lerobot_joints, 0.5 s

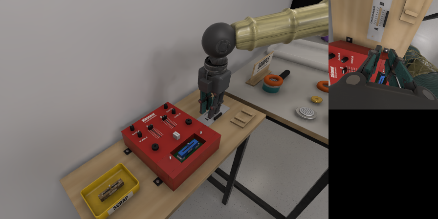R joints 139 53 56 124 -63 -82 -40, 568 -218 120, 0 1 -100, -98 -19 0, 20. Torso joints 413. Camera 208 162 564, 66 -37 -65, -54 -84 -6
{"j1.pos": 139.0, "j2.pos": 53.2, "j3.pos": 56.4, "j4.pos": 124.3, "j5.pos": -62.6, "j6.pos": -81.7, "j7.pos": -40.0, "grip.pos": 18, "t1.pos": 413.1}

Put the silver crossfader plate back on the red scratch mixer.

{"j1.pos": 138.0, "j2.pos": 59.7, "j3.pos": 52.4, "j4.pos": 120.2, "j5.pos": -68.1, "j6.pos": -84.2, "j7.pos": -48.6, "grip.pos": 18, "t1.pos": 412.4}
